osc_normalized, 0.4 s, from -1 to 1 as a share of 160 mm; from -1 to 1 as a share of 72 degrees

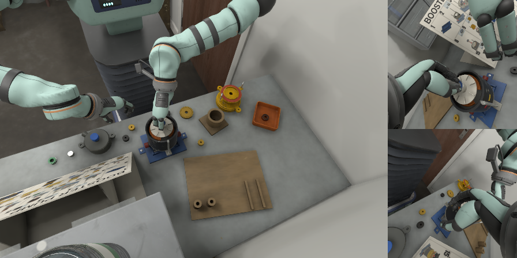R 427 -132 171, 0 0 -100, -22 98 0, 40, tips 13 13 104, 20 65 105, 5 66 105. L 489 -21 168, 1 -1 -100, -90 44 -1, 6, tips 13 -28 104, 19 -46 104, 5 -47 103. Base. Camera 804 -100 760, -38 25 -89, 40 91 8

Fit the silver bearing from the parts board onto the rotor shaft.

[0.004, -0.001, -0.002, 0.000, 0.000, 0.000, 0.00, 0.000, 0.000, 0.000, 0.000, 0.000, 0.000, 0.000, 0.000, 0.000, 0.004, 0.001, 0.077, 0.000, 0.000, 0.000, 0.84, -0.002, 0.011, -0.001, -0.001, 0.011, -0.002, -0.002, 0.013, -0.001, 0.000, 0.000, 0.000]
